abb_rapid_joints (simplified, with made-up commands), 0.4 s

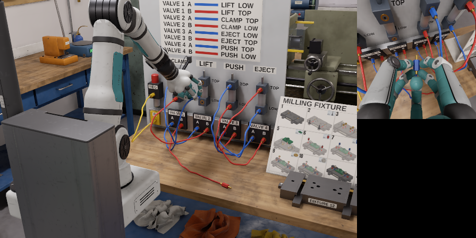R joints -13 13 113 127 -30 35, 669 34 261, 60 -28 -75, -78 -41 -47, 21, tips 0 -25 147, 23 -7 146, 7 8 145, 12 -17 93, -10 -4 144. Torso joints 716. Base. Camera -719 -664 799, 81 45 -38, 47 -88 -3
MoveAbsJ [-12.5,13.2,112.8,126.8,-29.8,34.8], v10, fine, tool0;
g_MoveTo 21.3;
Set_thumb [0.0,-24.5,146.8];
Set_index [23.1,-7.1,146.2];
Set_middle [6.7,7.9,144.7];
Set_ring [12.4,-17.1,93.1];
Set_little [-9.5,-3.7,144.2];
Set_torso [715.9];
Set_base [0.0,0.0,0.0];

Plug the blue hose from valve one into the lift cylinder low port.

MoveAbsJ [-11.6,23.2,104.4,128.6,-22.5,17.9], v200, fine, tool0;
g_MoveTo 6.6;
Set_thumb [0.0,-24.6,146.8];
Set_index [23.3,-7.1,146.2];
Set_middle [-2.1,1.2,138.1];
Set_ring [12.0,-16.7,94.0];
Set_little [0.3,2.0,137.5];
